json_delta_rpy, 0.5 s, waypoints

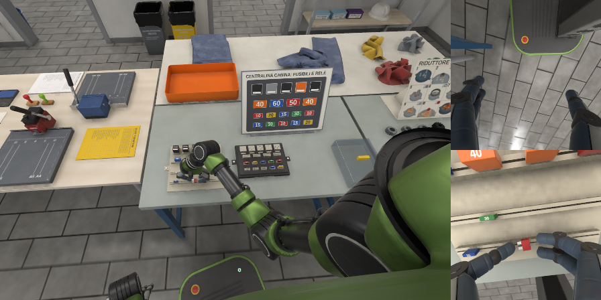R 518 -41 818, -2 -1 -100, -32 -95 2, 29, tips 0 -24 129, 12 23 131, -12 23 130. L 129 254 720, 4 2 -100, -99 11 -4, 126, tips 0 75 145, 12 -74 147, -12 -74 147. Base. Head -21 56. Camera 98 -25 1655, 52 -20 -83, -35 -94 0

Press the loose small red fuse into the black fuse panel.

{"right": {"position": {"x": 0.3, "y": -0.2, "z": 18.0}, "thumb": {"thumb_x": 0.0, "thumb_y": -0.6, "thumb_z": 0.2}, "index": {"index_x": 0.0, "index_y": 0.9, "index_z": 0.1}, "middle": {"middle_x": 0.0, "middle_y": 0.5, "middle_z": 0.0}}, "left": {"position": {"x": 0.1, "y": -0.1, "z": 0.0}}, "head": {"pan": -0.1, "tilt": 0.0}}
